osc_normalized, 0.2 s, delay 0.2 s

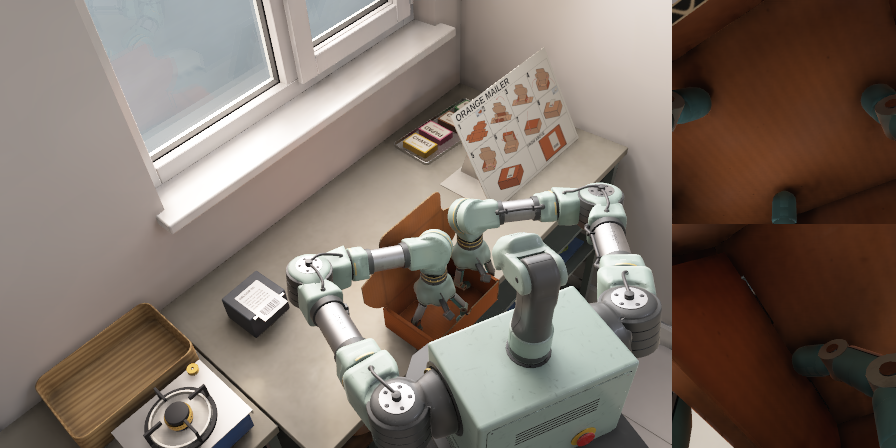R 470 -155 14, 3 -5 -100, 59 81 -2, 10, tips 0 -16 145, 13 7 142, -6 -5 146. L 408 -26 17, 1 -1 -100, -41 91 -1, 98, tips 0 61 147, 49 -29 146, -46 -27 147. Base. Camera -455 381 1291, 70 -17 -70, -35 -93 -13

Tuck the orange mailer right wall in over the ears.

[-0.004, -0.005, 0.050, 0.011, 0.009, 0.000, 0.50, 0.000, -0.057, 0.012, 0.049, 0.031, 0.022, -0.100, 0.079, 0.001, 0.000, 0.000, 0.000, 0.000, 0.000, 0.000, -0.56, 0.000, 0.000, 0.000, 0.000, 0.000, 0.000, 0.000, 0.000, 0.000, 0.000, 0.000, 0.000]
